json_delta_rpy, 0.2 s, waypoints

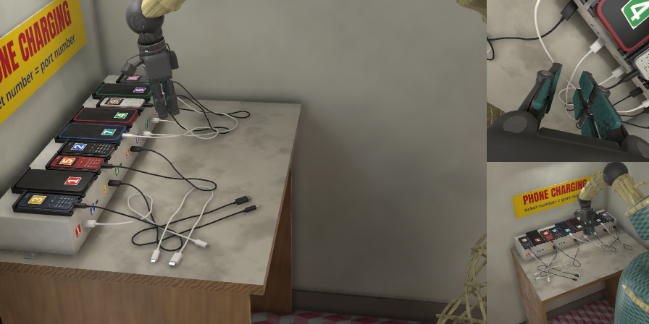R 831 -466 126, -10 0 -99, 16 -99 -2, 30. Base. Camera 825 929 802, -11 -85 -52, -99 15 -4

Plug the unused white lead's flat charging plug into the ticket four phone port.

{"arm": {"position": {"x": 6.6, "y": 54.3, "z": -2.5}, "rotation": {"roll": 0.5, "pitch": -0.2, "yaw": 9.9}}}
